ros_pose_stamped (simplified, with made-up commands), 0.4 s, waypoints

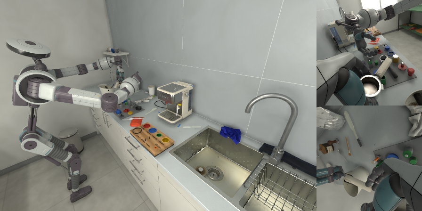R 726 -35 233, -52 85 11, 20 24 -95, 44, tips 21 26 153, 34 90 155, 9 90 154. L 794 149 219, -30 2 -95, -4 100 3, 52, tips 21 -22 153, 34 -96 154, 9 -94 154. Base. Camera 117 -1470 696, 54 71 -45, 77 -63 -5
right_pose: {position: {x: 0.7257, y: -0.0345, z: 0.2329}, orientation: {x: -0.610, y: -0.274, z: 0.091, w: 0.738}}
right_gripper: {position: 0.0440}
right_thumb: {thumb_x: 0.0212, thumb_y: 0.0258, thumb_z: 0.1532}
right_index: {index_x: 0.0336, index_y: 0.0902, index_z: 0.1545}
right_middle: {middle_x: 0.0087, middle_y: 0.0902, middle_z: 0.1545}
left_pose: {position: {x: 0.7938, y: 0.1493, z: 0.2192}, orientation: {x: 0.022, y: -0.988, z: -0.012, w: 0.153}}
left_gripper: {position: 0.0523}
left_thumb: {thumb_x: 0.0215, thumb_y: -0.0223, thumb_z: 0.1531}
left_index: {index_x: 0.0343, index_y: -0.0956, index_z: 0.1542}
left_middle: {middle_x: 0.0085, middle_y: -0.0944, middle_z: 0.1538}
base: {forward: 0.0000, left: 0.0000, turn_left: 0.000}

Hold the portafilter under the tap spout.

right_pose: {position: {x: 0.7259, y: -0.0347, z: 0.2337}, orientation: {x: -0.610, y: -0.274, z: 0.091, w: 0.738}}
right_gripper: {position: 0.0443}
right_thumb: {thumb_x: 0.0205, thumb_y: 0.0252, thumb_z: 0.1529}
right_index: {index_x: 0.0334, index_y: 0.0896, index_z: 0.1544}
left_pose: {position: {x: 0.7614, y: 0.0856, z: 0.2643}, orientation: {x: -0.048, y: -0.988, z: -0.051, w: 0.138}}
left_gripper: {position: 0.0378}
left_thumb: {thumb_x: 0.0257, thumb_y: -0.0686, thumb_z: 0.1377}
left_index: {index_x: 0.0317, index_y: -0.0735, index_z: 0.1499}
left_middle: {middle_x: 0.0075, middle_y: -0.0711, middle_z: 0.1467}
base: {forward: -0.0001, left: -0.0001, turn_left: 0.000}
